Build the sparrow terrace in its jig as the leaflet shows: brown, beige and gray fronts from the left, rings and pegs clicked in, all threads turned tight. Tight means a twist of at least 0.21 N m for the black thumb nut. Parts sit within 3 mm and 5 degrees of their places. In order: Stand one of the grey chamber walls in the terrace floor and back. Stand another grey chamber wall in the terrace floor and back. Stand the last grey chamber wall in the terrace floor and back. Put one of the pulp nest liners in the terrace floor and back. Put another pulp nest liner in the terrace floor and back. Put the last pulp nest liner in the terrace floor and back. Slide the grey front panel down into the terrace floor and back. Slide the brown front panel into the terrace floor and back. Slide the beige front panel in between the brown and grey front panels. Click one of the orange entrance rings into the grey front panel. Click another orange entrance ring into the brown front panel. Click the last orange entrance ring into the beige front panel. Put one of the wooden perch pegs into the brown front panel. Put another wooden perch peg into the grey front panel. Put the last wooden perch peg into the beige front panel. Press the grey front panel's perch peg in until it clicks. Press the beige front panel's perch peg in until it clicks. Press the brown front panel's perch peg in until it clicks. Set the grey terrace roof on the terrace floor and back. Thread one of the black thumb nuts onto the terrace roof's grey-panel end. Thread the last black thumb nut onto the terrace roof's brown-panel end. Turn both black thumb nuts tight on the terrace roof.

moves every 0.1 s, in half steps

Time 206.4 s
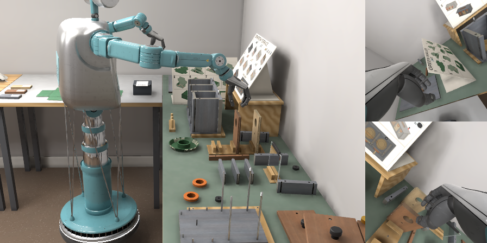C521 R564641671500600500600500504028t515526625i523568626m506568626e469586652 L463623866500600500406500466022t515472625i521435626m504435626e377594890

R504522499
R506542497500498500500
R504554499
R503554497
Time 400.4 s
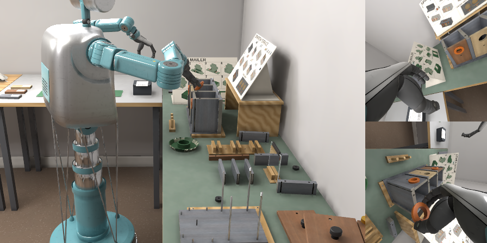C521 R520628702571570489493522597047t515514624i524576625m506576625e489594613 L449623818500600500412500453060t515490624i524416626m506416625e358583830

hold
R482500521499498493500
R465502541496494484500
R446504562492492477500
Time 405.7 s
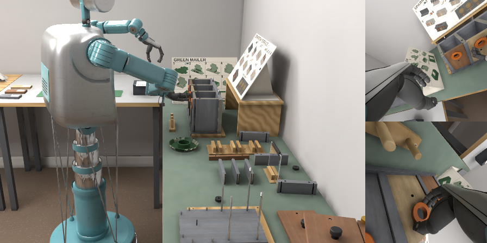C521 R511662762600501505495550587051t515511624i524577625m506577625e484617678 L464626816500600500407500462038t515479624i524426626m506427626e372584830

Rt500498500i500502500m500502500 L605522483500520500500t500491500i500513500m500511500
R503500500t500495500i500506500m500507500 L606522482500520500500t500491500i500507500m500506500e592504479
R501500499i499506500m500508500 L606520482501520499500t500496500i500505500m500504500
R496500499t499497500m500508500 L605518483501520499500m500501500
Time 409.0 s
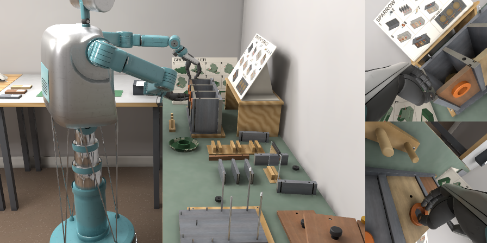C521 R508662761600500505496550586017t516533622i524565624m506565623e483617679 L517646807500600500400500495014t515468624i524439625m506439625e421595805

R521500501t499493502i500503501m500503502
R521500499i500505502m500503502
Rt499492502i500506502m500504502
Rt499492502i501508503m500505503
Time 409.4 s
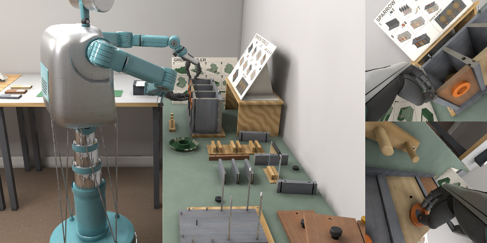C521 R509662762600501506495550586018t516532623i523564624m506565624e484617679 L517647807500600500400500495013t515467624i524439625m506439625e421595805

Rt499491502m500506503
Rt499490502i501509503 Lt501502500
R525498497t499489502i501510502m500507502
R534498497t499488502i501510502 Lt501502501
R540498494t499487502i501511502m501507502 Lt501501501m500501500
R541498493t499486502 Lt501494499i499503500m500504499
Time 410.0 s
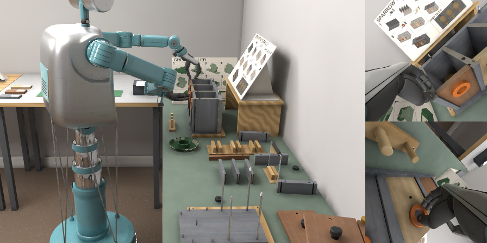C521 R509662762600502507493550586021t515530624i523565625m506568625e484617678 L516647807501600500400501495013t515466624i524439625m506439625e421595805

R541496493t499485502i501512502 Lt501489496i499506498m500507497
R541496496t499484502i501513502 Lt501489496i499506498
Rt499483502 Lt500495498i500503499m500501499
R541496493i502515502 Lt499510504i501496502m500494503
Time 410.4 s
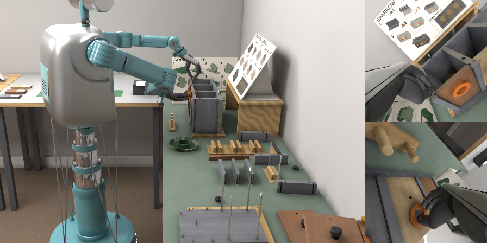C521 R509663762600502507493550586022t515529624i523564625m506568625e484617678 L517647807501600500400501495000t516457620i523443624m506445623e421595805

Rt499483501i502516502 Lt499512504i501494502
Rt499482501i502517502m500506502 Li501494502m500496502
Rt499481501m500506503 Lt499508502i501494502m500497501
Rt499481502i502517502m500507503 Lt499509502i501494502
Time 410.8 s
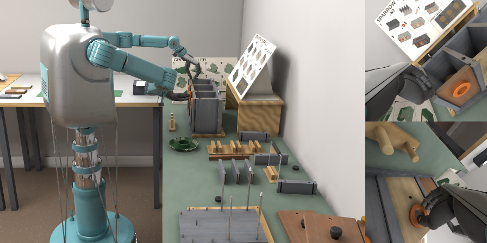C521 R509663762600502507493550586023t516529623i524566624m507568624e484616678 L517647807501600500400501495006t515462623i523441625m506441625e421595806

Rt499480502i502517502 Lt499510502i501493502m500496501
Rt499489502i500506501m500504502 Lt500509502
R530496493t499488502i499498500m500506503 Lt500509502
R513496493t499487501i499499499m500510502
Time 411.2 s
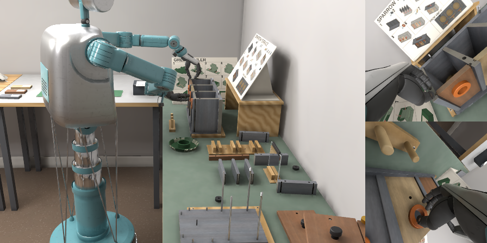C521 R509663762600501506494550586030t516527624i525578626m506566624e484617678 L517647807501600500400501495014t515467624i524438625m506437625e421595806

R497496494t499483501i499505499m500516502 L501512499t500508502i501495501
R489496497t499482500i499506499m500518501 L499502499i501496501m500501500
R480498497t499481501i500505500 L497494500
R467500499t500491500 Li500499501
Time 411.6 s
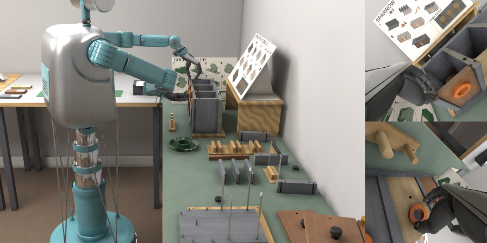C521 R507662761600500504496550586057t515511624i524583625m507583625e483618679 L517646807500600500400500495022t515473625i525434626m506438626e421595806

R469500500t500498500 Lt500498500i499503500
R483500500 Lt500495499i499504499
Rt500501500 Lt500494499i499504499
Lt500496499i500502499
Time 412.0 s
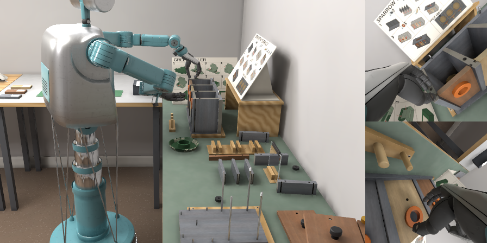C521 R503662761600500504496550586061t515509624i524584626m507584625e482619679 L517646807500600500400500495018t515471625i524437626m506438626e421594806

hold
R497500500 Lt500501500i500499500m500499500
R477496497501500501500e497498506 Lt500507500i500493500m500493500
R458486491503502503500e496500507 Lt500508500i500492500
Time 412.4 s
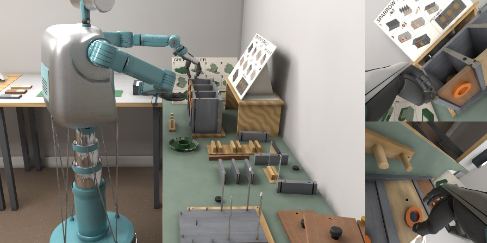C521 R502662761600500504496550586061t515509624i524584626m507584625e482619680 L517646807500600500400500495016t515469625i524438626m506438626e421594806

R476456479510510510500e510490493
R509426463517518517500e528476472 L500500500
R533408456520522520500e537466460
R537404455521524521500e534464460 L501498499e503492500
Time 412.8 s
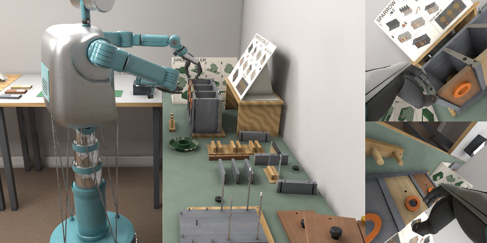C521 R499651755600509497499543590061t515509624i524584626m507584625e486614675 L517646807500600500400500495030t515476625i524431626m506431626e421594806

R535404456523524520500e530464462
R535404456523524520500e526464463
R535406456521522521500e524464462
R537404455521522521500 L500498500
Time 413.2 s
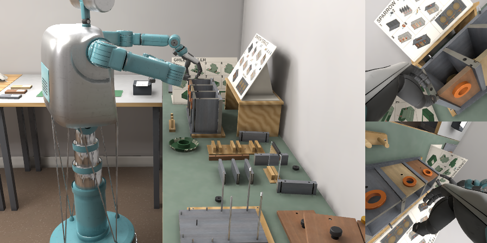C521 R507629744594529482510527596061t515509624i524584626m507584625e492607667 L517645807500600500400500495030t515476625i524430626m506431626e421593806

R537404455520524520500 L500478500
R537404455520524520500 L497456497
R537406455520524520500 L479452476
R535406453521522521500 L456462453501502501500
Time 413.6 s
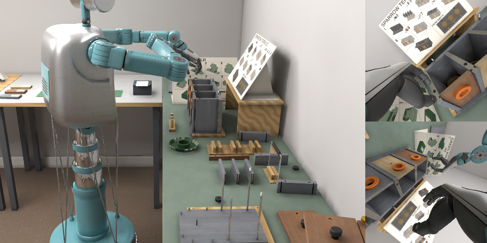C521 R515610734585546473523515596061t515509624i524584626m507584625e496599661 L515638805500600500400500495030t515476625i524430626m506431626e419590808

R535406451523524523500 L439478436504500501500
R535412448524526524500e510458476 L434492428e456486535
R533436439527530527500e507468467 L432502424501500501500e463490528
R527468431530532530500e507474448 L432508421501502501500e472496520
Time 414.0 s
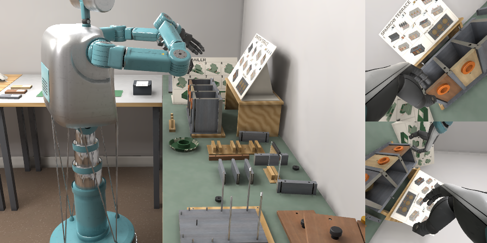C521 R521594725571563469537505593061t515509624i524584626m507584625e498592655 L504635793500600502400500495030t515476625i524430626m506431626e410588816

R518506425531534531500e504482422 L439520419
R510536422532534533500e497490407 L451532419501500501500
R507556422532536533500e490514405 L465550419503500503500
R504566422532536533500e482534408 L479562422
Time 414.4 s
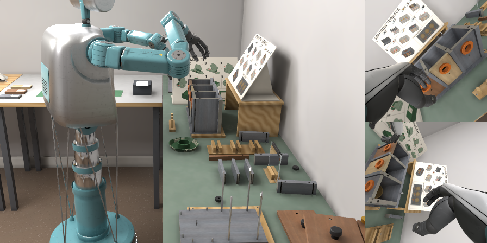C521 R523598709547584471558496581061t515509624i524584626m507584625e497590637 L492640776500600504400500495030t515476625i524430626m506431626e409590816

R502568422532534533500 L489574429501500501500
R502568422532534533500 L494576432503500500500
R502568422531534534500 L496576434
R503564424530532533500 L497570438
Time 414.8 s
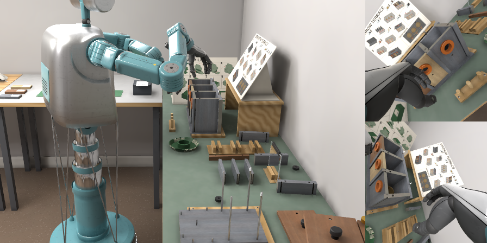C521 R522612693519597485578495562061t515509624i524584626m507584625e490599617 L490656761499600506400500495030t515476625i524430626m506431626e416600810

R502552436525526525500 L497560449503500500500
R501538453518520518500e460508441 L497544463
R500522475510510510500 L497524480
L500510494
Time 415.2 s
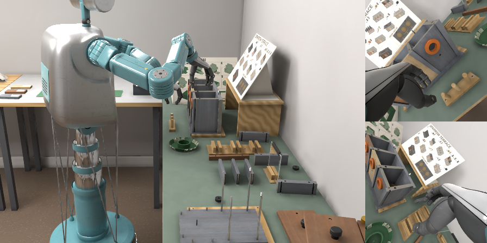C521 R522623681500600500588500547061t515509624i524584626m507584625e482600604 L489667751499600507400500495030t515476625i524430626m506431626e419606804

hold
hold
hold
L497524497
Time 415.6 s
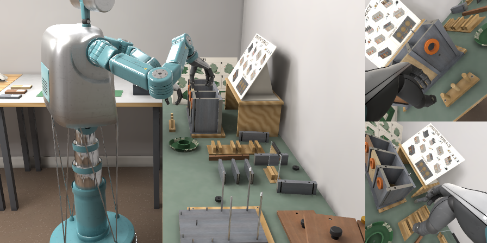C521 R522623681500600500588500547061t515509624i524584626m507584625e481600603 L489668751500600507400500495030t515476625i524430626m506431626e419606804

L496550496e496522493
L494568497e494532489
L497570500e494534489
L500562500e494532489
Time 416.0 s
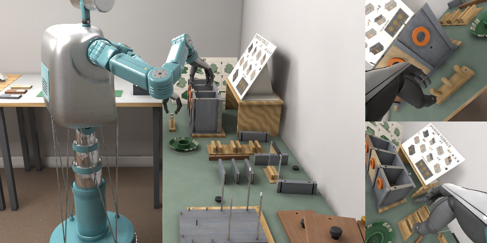C521 R522623681500600500588500547061t515509624i524584626m507584625e482600603 L488682751499600507400500495030t515476625i524430626m506431626e419612801

L500544500e496522490
L500522500
L500508500
hold
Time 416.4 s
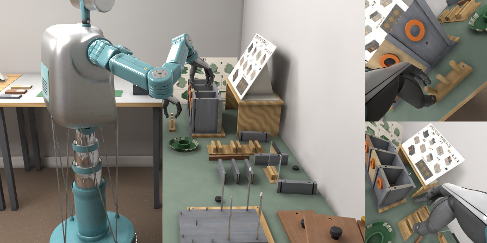C521 R522623681500600500588500547061t515509624i524584626m507584625e482600603 L488686751499600507400500496030t515476625i524430626m506431626e418616800

hold
Lt500496500i500504500m500503500
Lt500494500i500506500m500506500
Lt500494500i500506500
L500500500t500494500i500506500m500506500
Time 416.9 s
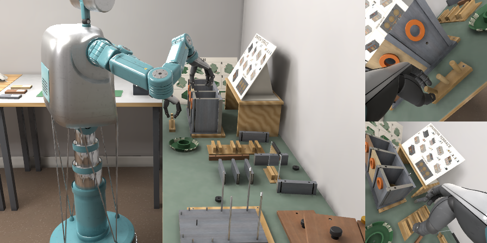C521 R522623681500600500588500547061t515509624i524584626m507584625e482600603 L488686751499600507400500495019t515470625i524436626m506437626e418616800

Lt500495500i500506500m500506500
Lt500495500i500506500m500506500
Lt500495500i500506500m500506500
Lt500495500i500506500m500506500
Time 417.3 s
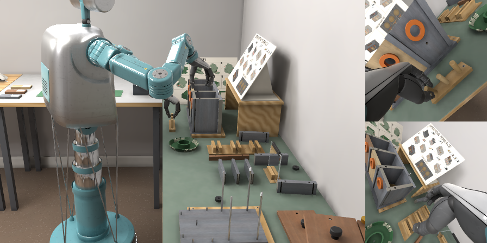C521 R522623681500600500588500547061t515509624i524584626m507584625e482600603 L488686751499600507400500495008t515466625i524442626m506443626e418616800

Lt500500499i500501499m500506499
Lt500495498i499503498m500502498
Lt501489496i499505498m500503497
Lt501487497
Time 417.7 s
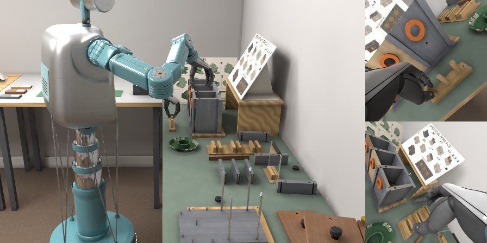C521 R522623681500600500588500547061t515509624i524584626m507584625e482600603 L488686751499600507400500495006t515465624i524443626m506445625e418616800

L500498500t501489497
L500482500i498506498
L500460500t500491497m499504498
L500438500
